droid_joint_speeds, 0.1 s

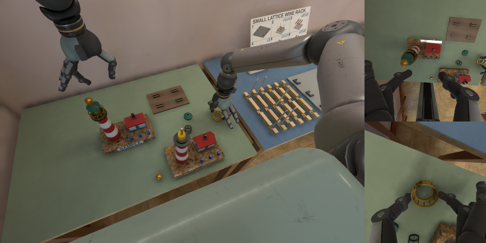R joints 88 48 -124 84 -56 2 -77, 517 -377 827, -4 -2 -100, -91 -41 4, 53, tips 0 -37 145, 23 100 131, 0 34 146, -23 97 134. L joints 130 9 -129 85 -62 41 -107, 585 75 1165, 0 1 -100, 0 -100 -1, 55, tips 0 37 145, 23 -102 129, 0 -36 147, -23 -103 129. Torso joints 817. Base. Head -21 57. Camera 121 -27 1530, 50 -19 -84, -36 -93 0

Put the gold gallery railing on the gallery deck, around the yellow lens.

[0.00, 0.00, 0.00, 0.00, 0.00, 0.00, 0.00, 0.70, 0.000, 0.018, -0.002, 0.000, -0.030, 0.024, 0.000, 0.000, 0.000, 0.000, -0.014, 0.011, 0.00, 0.00, 0.00, 0.00, 0.00, 0.00, 0.00, 0.56, 0.000, 0.000, 0.000, 0.000, 0.000, 0.000, 0.000, 0.000, 0.000, 0.000, 0.000, 0.000, 0.000, 0.000, 0.000, 0.00, 0.00, 0.00]
